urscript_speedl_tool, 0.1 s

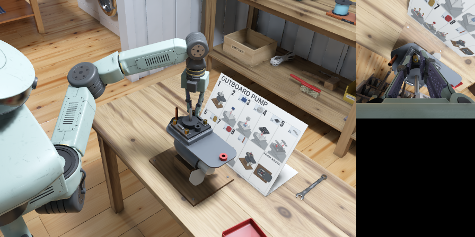R 59 747 976, 0 100 0, 95 0 -32, 19. Base. Camera 1008, 0 63 78, 100 0 0

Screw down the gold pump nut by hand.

speedl(in_tool([0.002, 0.003, 0.001, -0.01, 0.00, -2.20]), a=5)
rq_move(214)
set_base([0.000, 0.000, 0.00])
